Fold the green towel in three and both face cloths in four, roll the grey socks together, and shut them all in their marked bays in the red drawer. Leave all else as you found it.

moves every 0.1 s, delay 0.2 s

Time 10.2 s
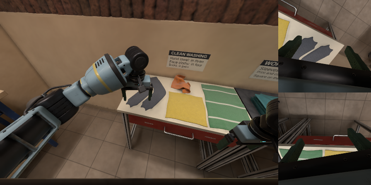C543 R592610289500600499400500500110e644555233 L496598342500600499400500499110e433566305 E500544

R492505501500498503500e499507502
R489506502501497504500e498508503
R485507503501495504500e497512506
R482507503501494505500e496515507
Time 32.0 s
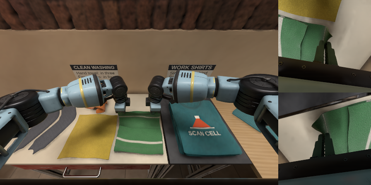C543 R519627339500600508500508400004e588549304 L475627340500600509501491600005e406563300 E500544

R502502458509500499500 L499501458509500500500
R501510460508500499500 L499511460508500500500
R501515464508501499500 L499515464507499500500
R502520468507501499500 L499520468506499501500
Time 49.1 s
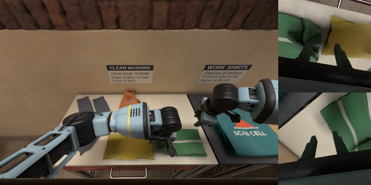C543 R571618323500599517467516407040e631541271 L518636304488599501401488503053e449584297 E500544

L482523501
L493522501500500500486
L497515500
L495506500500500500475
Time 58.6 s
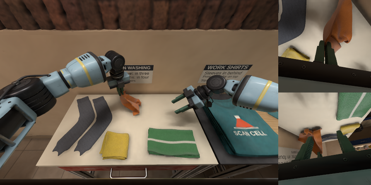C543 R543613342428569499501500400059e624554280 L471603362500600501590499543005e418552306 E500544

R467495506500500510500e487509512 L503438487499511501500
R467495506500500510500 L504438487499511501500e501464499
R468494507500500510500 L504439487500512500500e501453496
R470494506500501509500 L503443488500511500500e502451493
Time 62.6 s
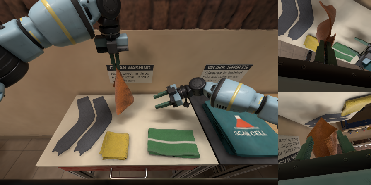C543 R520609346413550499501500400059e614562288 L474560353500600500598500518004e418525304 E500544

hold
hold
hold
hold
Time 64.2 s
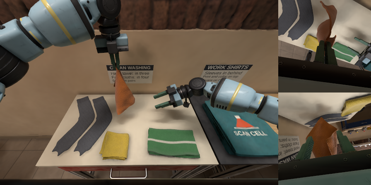C543 R520609346413550499501500400059e614562288 L474560353500600500598500518004e418525304 E500544

hold
hold
hold
hold
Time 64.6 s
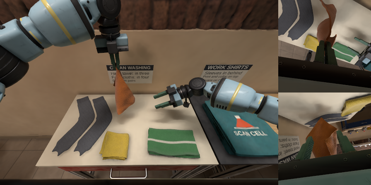C543 R520609346413550499501500400059e614562288 L474560353500600500598500518004e418525304 E500544

hold
hold
hold
hold
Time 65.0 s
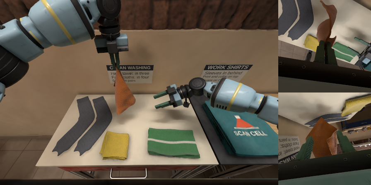C543 R520609346413550499501500400059e614562288 L474560353500600500598500518004e418525304 E500544

hold
hold
hold
hold
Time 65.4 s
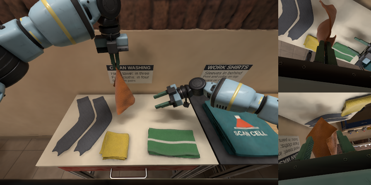C543 R520609346413550499501500400059e614562288 L474560353500600500598500518004e418525304 E500544

L500500500500513501500
L500500500500525501500
L500500501500530500500
L499500501500531500500
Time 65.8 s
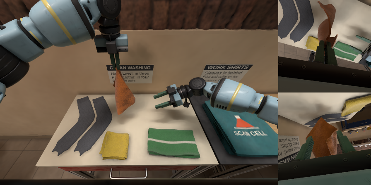C543 R520609346413550499501500400059e614562288 L474560353500600500600500500004e418526304 E500544

L499500500500531500500e500499500
L500500500500530501500
L500500501500530501500
L500501501499528500500
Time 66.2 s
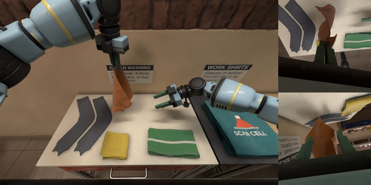C543 R520609346413550499501500400059e614562288 L474560353500600501590500456004e418526304 E500544

L500500500499518500500
L500499500500507500500
hold
hold
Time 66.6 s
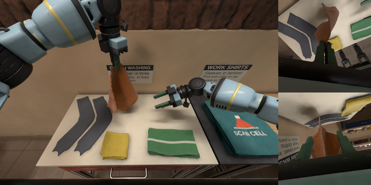C543 R520609346413550499501500400059e614562288 L473561354500600500575500434004e419527305 E500544

L500500500
hold
hold
hold
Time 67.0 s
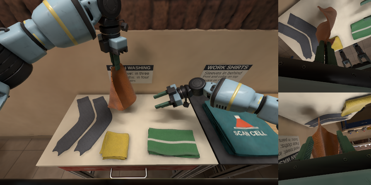C543 R520609346413550499501500400059e614562288 L473561354500600500575500434004e419527305 E500544

hold
hold
hold
hold
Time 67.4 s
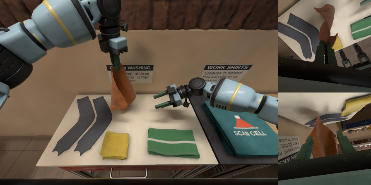C543 R520609346413550499501500400059e614562288 L473561354500600500575500434004e419527305 E500544

hold
hold
hold
hold
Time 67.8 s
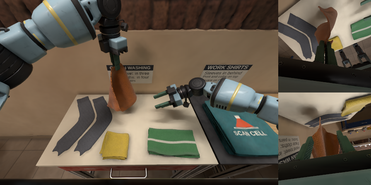C543 R520609346413550499501500400059e614562288 L473561354500600500575500434004e419527305 E500544

hold
hold
hold
hold
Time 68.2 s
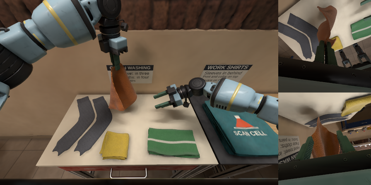C543 R520609346413550499501500400059e614562288 L473561354500600500575500434004e419527305 E500544

hold
hold
hold
hold
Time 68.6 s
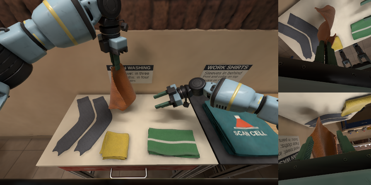C543 R520609346413550499501500400059e614562288 L473561354500600500575500434004e419527305 E500544

hold
hold
hold
hold
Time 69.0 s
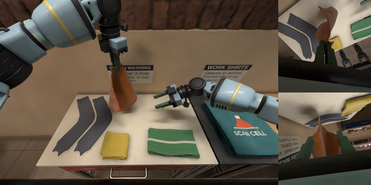C543 R520609346413550499501500400059e614562288 L473561354500600500575500434004e419527305 E500544

hold
hold
hold
hold
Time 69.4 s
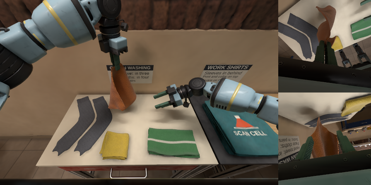C543 R520609346413550499501500400059e614562288 L473561354500600500575500434004e419527305 E500544

hold
hold
hold
hold
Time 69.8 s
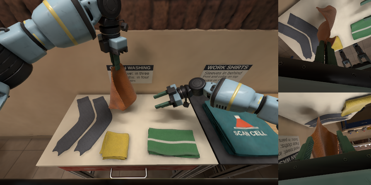C543 R520609346413550499501500400059e614562288 L473561354500600500575500434004e419527305 E500544

hold
hold
hold
hold
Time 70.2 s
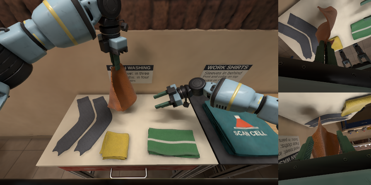C543 R520609346413550499501500400059e614562288 L473561354500600500575500434004e419527305 E500544

hold
hold
hold
hold
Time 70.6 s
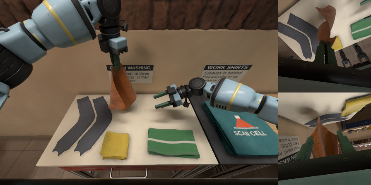C543 R520609346413550499501500400059e614562288 L473561354500600500575500434004e419527305 E500544

hold
hold
hold
hold
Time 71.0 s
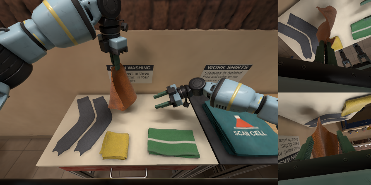C543 R520609346413550499501500400059e614562288 L473561354500600500575500434004e419527305 E500544

hold
hold
hold
hold
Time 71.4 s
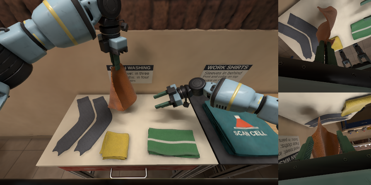C543 R520609346413550499501500400059e614562288 L473561354500600500575500434004e419527305 E500544

hold
hold
hold
hold
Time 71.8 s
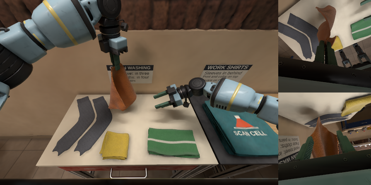C543 R520609346413550499501500400059e614562288 L473561354500600500575500434004e419527305 E500544

hold
hold
hold
hold
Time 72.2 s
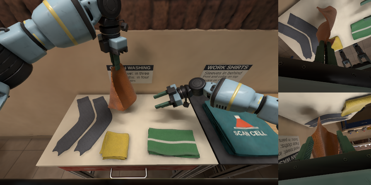C543 R520609346413550499501500400059e614562288 L473561354500600500575500434004e419527305 E500544

R484494495500498500500
R467488490500496500500
R459485488500495500500
R460486489500495500497e481492515
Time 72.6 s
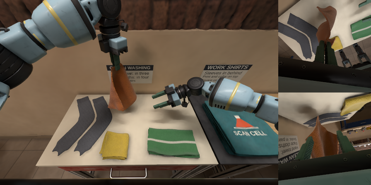C543 R513607344413550497504500400059e611562290 L473561354500600500575500434004e418527305 E500544

R461485489500496500500e480490515
R462485489500496500500e479491515
R462487489500496500500e477493515
R462490489500496500500e475494514
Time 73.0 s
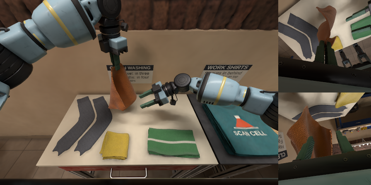C543 R496600340414550491510500401056e603558297 L473561354500600500575500434004e419527305 E500544

R467495492500497500500
R473503494
R477509495500499500500
R479510497
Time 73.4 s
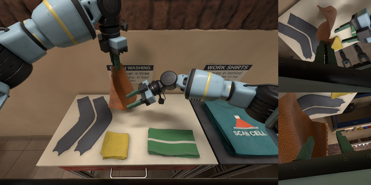C543 R482599336414550487515500401056e593557302 L473561354500600500575500434004e419527305 E500544

R480512498
R482511497
R489507498e491500503
Re497497502
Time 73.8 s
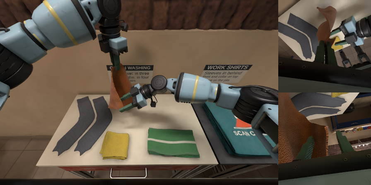C543 R473603334414550486516500401056e586561303 L473561354500600500575500434004e419527305 E500544

R500499500
R500500500500500500460
R500500500500500500460
R500500500500500500460
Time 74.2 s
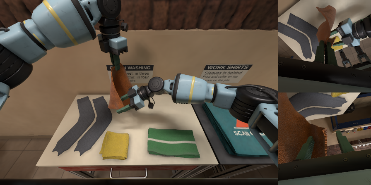C543 R472604334414550487515500401056e585560304 L473560354500600500575500434004e418527305 E500544

R500500500500500500460
hold
hold
hold
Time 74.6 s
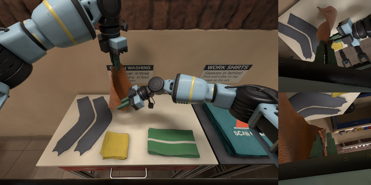C543 R472604334414550487515500401003e585560304 L473560354500600500575500434004e419527305 E500544

hold
hold
hold
hold
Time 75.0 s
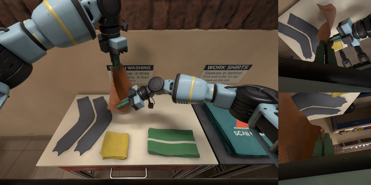C543 R472604334414550487515500401003e585560304 L473561354500600500575500434004e419527305 E500544

hold
R500499500
hold
hold
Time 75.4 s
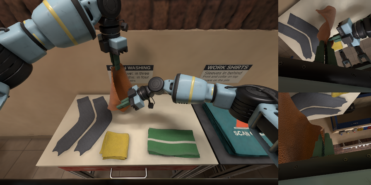C543 R472604334414550487515500401003e585560304 L473561354500600500575500434004e419527305 E500544

hold
hold
hold
hold
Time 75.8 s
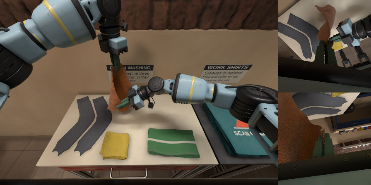C543 R472604334414550487515500401003e585560304 L473561354500600500575500434004e419527305 E500544

hold
hold
R501500501500501499500 L500500500500499500500
R508498506500501496500 L499502501499489498500
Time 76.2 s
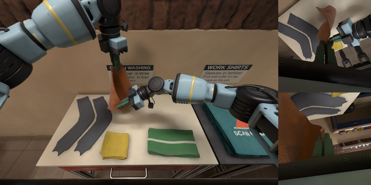C543 R472604334414550487515500401003e585560304 L473561354500600500575500434004e419527305 E500544

R515496511501502493500 L499504503497478497500
R519495513501503492500 L498505504496473496500e499501500
R519495512501503492500 L499505504496472496500
R519495513501502491500 L498504505497472496500
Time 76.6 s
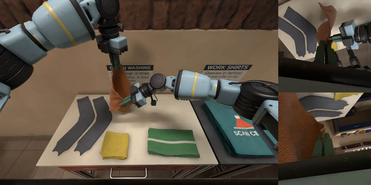C543 R477602338419557490512500401003e587554304 L473562355504600497590495456004e418528305 E500544

R519496512500502491500 L498505505496472496500
R518495513500503491500 L498504505496472496500
R519495513501503491500 L499504504497472497500
R519495512501502492500e501481500 L499504504497472497500e494502499
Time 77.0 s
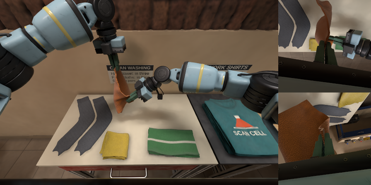C543 R485601343425566492509499400003e588548304 L472564357510599494599489491004e417530305 E500544

R519495513501503492500 L499504505496472496500e493502499
R519495513500503491500 L498504505496472496500e492503499
R519495513500503491500 L498505506496472496500e493505499
R519493513501502490500 L499504505497472495500e491505498
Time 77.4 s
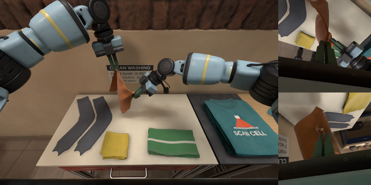C543 R493598348434575496505500400003e589540304 L472565358517598495593485533004e415531304 E500544

R519494512502502489500 L499506505496472494500e489506497
R518493512503503488500 L499509505495473493500
R518492513504503486500 L498511505495473491500
R519489514504503483500 L498513505495474489500
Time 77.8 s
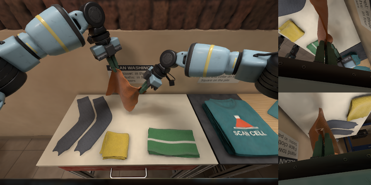C543 R501596354446584500502501400003e588534304 L471568361526596498571482569004e411533304 E500544

R519488513505502481500 L498514505495475487500
R518486513506502479500 L498516505495476486500
R518485514507503479500e475471497 L498516506495476485500
R518484514507503478500 L498517506495477485500e478519489
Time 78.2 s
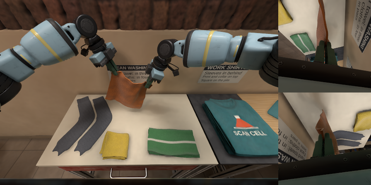C543 R511590361473596508500509400003e580521303 L470575363544590505532479593004e401542301 E500544

R518485512506502479500 L498516505495478485500e479517488
R511490507504501487500 L499510503497486490500
R504497503
hold
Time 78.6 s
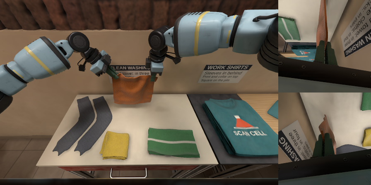C543 R517584365498599517500517401003e572513302 L470581365557581514501483598004e395548297 E500544

hold
hold
hold
R499500499
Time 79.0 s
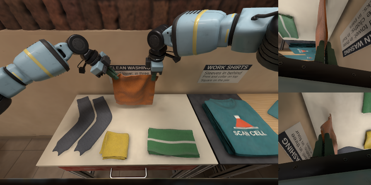C543 R517584366500599517501517401003e570513302 L470581365558580515499483598004e393550296 E500544

R499501499
hold
hold
hold
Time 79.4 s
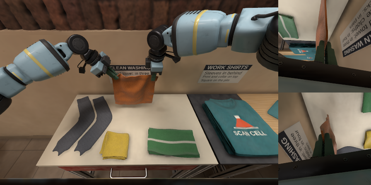C543 R517584366500599517501517401003e570513302 L470581365557581515499482598004e393550296 E500544

hold
hold
hold
hold
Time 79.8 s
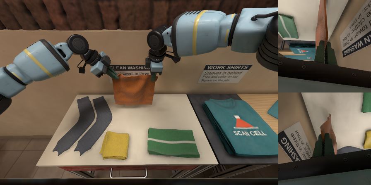C543 R517584366500599517501517401003e570513302 L470581365557581515499482598004e393550296 E500544

hold
hold
hold
hold
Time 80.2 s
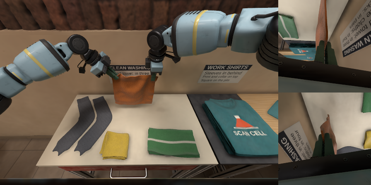C543 R517585366500599517501517401003e570513302 L470581365557581515499482598004e393550296 E500544

hold
hold
hold
hold
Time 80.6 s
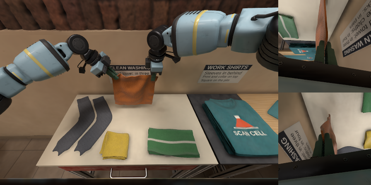C543 R517584366500599517501517401003e570513302 L470581365557581515499482598004e393550296 E500544

R500513501504500500500 L500513500503499500500
R500525500508500500500 L500525498507499500500
R500528491508500500500 L500528490508499500500
R500520481508500500500e514499498 L500521481507499500500
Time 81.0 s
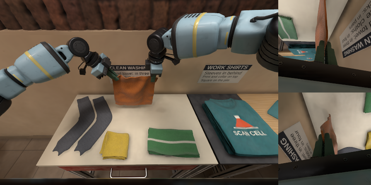C543 R517590366500597522501522403003e571514302 L470587365557580519499478598004e391553295 E500544

R501516472506500500500e515496496 L500517472506500500500
R500514468505500500500e511493495 L500514468504500500500
R500513469e509495496 L500513468503500500500
R500518469e510505500 L500517469
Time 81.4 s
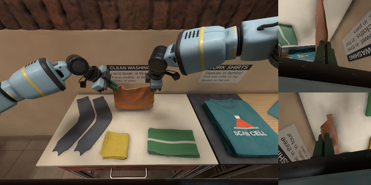C543 R517598355500595532501532405003e577512301 L470594354557578526498469595004e383557288 E500544

R501522470498500500500e509509502 L500522470498500500500
R501522472497500500500e504510503 L500522472496500500500
R501525474494500499500e501511504 L500525474494500500500
R500527476492500499500e499513505 L500526476492500500500
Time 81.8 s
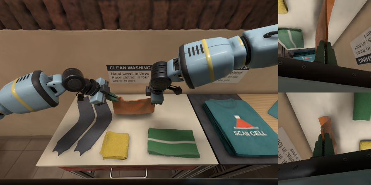C543 R517606342500595530501530405003e580514301 L470603341557579525499471596004e377560282 E500544

R500529479489500500500e498517506 L500529478489500500500
R500528482487500500500 L500529481487500500500
R500529484485500500500 L500529484485500500500
R500528485484500500500 L500528486484500500500
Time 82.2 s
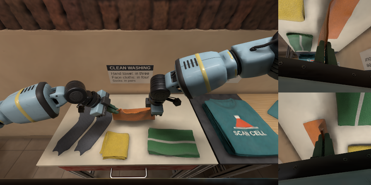C543 R518618333500599515501515401003e579522304 L470615332557581513499485599004e377564280 E500544

R500517491489500500500 L500517492490500500500
hold
R500500499 L500500499
hold
